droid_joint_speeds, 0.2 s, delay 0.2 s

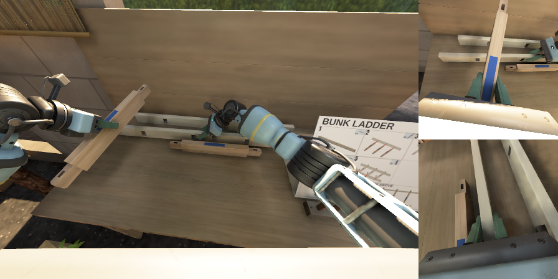R joints 91 7 -67 47 -85 60 -57, 645 40 51, 7 68 -73, 99 -11 0, 22. L joints 58 58 -15 124 -117 83 20, 523 322 228, 63 -23 -74, -35 -94 0, 26. Torso joints 425. Base. Head 0 48. Camera 183 0 532, 67 0 -74, 0 -100 0

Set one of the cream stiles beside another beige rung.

[-0.03, -0.01, 0.01, -0.06, 0.02, -0.03, -0.05, 1.00, 0.00, 0.00, 0.00, -0.01, 0.00, 0.00, -0.01, 1.00, 0.000, 0.000, 0.000, 0.00, 0.00, 0.00]
